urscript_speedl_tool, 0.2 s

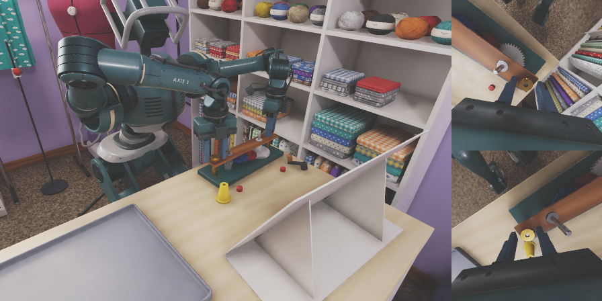R -14 435 701, 1 100 0, 91 -1 42, 40. L 170 434 881, -2 100 -1, 39 2 92, 40. Base. Camera 520, 2 51 86, 100 -4 0

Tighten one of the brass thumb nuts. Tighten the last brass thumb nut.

speedl(in_tool([-0.001, 0.002, 0.000, -0.01, 0.01, -2.25]), a=5) # right
rq_move(162) # right
speedl(in_tool([0.000, 0.000, 0.000, 0.02, -0.01, -2.28]), a=5) # left
rq_move(162) # left
set_base([0.000, 0.000, 0.00])
